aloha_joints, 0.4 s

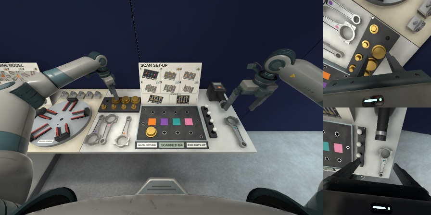R joints 63 67 -52 116 -94 105 -135, 505 -417 154, 0 0 -100, 0 -100 0, 128. L joints 78 43 -79 79 81 -90 -15, 696 339 65, -1 -1 -100, 77 64 -1, 67. Torso joints 701. Base. Head 0 50. Camera 133 0 602, 64 0 -77, 0 -100 0
[1.354, 0.748, -1.385, 1.372, 1.419, -1.576, -0.263, 0.53, 1.092, 1.172, -0.908, 2.029, -1.642, 1.841, -2.354, 1.00, 0.701, 0.000, 0.000, 0.000, 0.001, 0.871]

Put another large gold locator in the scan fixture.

[1.346, 0.744, -1.388, 1.354, 1.404, -1.562, -0.276, 0.53, 1.092, 1.172, -0.908, 2.029, -1.641, 1.841, -2.354, 1.00, 0.701, 0.000, 0.000, 0.000, -0.001, 0.872]
